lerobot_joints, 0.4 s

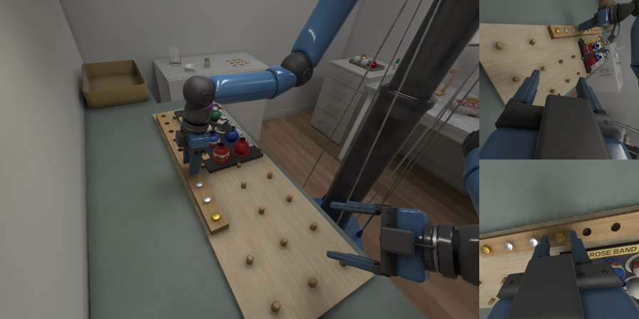R joints 8 23 73 -1 -86 6, 606 -295 65, 17 -4 -98, -24 -97 0, 42. L joints 10 14 87 55 -97 -36, 546 110 166, 12 -81 -58, -64 -51 57, 75. Torso joints 808. Base. Camera 836 129 511, -53 -53 -66, -74 67 7
{"right_j1.pos": 8.2, "right_j2.pos": 22.7, "right_j3.pos": 72.7, "right_j4.pos": -1.1, "right_j5.pos": -85.6, "right_j6.pos": 5.8, "right_grip.pos": 45, "left_j1.pos": 9.6, "left_j2.pos": 14.3, "left_j3.pos": 87.1, "left_j4.pos": 55.2, "left_j5.pos": -97.3, "left_j6.pos": -36.5, "left_grip.pos": 80, "t1.pos": 808.0, "forward.pos": 0.0, "left.pos": 0.0, "turn_left.pos": 0.0}

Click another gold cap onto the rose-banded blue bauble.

{"right_j1.pos": 8.1, "right_j2.pos": 22.9, "right_j3.pos": 68.8, "right_j4.pos": -1.2, "right_j5.pos": -81.9, "right_j6.pos": 6.0, "right_grip.pos": 45, "left_j1.pos": 9.6, "left_j2.pos": 14.3, "left_j3.pos": 87.1, "left_j4.pos": 55.2, "left_j5.pos": -97.2, "left_j6.pos": -36.5, "left_grip.pos": 80, "t1.pos": 808.0, "forward.pos": 0.0, "left.pos": -0.1, "turn_left.pos": 0.0}
